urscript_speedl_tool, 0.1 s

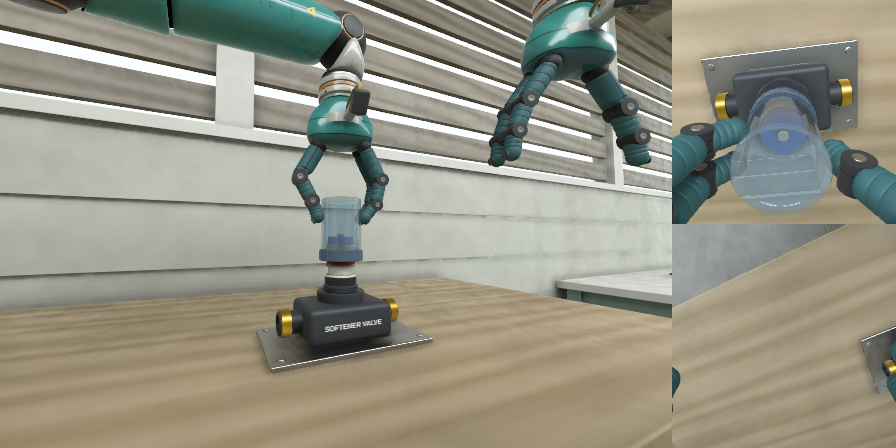R 253 -93 285, 0 100 0, -100 0 -4, 126, tips 0 -75 146, 12 74 147, -12 74 147. L 6 -34 356, 0 100 -1, -97 0 -23, 44, tips 0 31 145, 12 -31 146, -12 -31 147. Base. Camera 981, 0 -5 100, 100 0 0

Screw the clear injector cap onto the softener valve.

speedl(in_tool([0.000, 0.000, 0.000, 0.00, 0.00, 0.00]), a=5) # right
rq_move(0) # right
set_thumb([0.000, 0.000, 0.000]) # right
set_index([0.000, 0.000, 0.000]) # right
set_middle([0.000, 0.000, 0.000]) # right
speedl(in_tool([-0.005, 0.004, 0.061, 0.00, 0.00, 0.00]), a=5) # left
rq_move(195) # left
set_thumb([0.000, 0.000, 0.000]) # left
set_index([0.000, 0.000, 0.000]) # left
set_middle([0.000, 0.000, 0.000]) # left
set_base([0.000, 0.000, 0.00])
